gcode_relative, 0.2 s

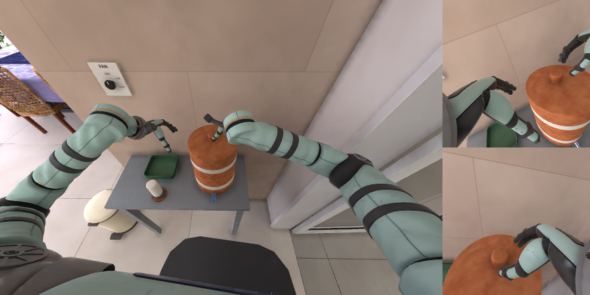R 499 74 373, 18 55 -82, 95 -31 0, 54, tips 13 6 105, 18 72 105, 4 73 105. L 432 232 382, 6 -43 -90, -99 -15 0, 81, tips 13 10 103, 18 -89 104, 3 -90 105. Base. Head 7 47. Camera 89 11 758, 65 8 -76, 12 -99 0

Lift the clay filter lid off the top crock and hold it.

T1 G91 G1 X3.1 Y9.1 Z-14.0 A0.0 B0.0 C0.0 S54.1
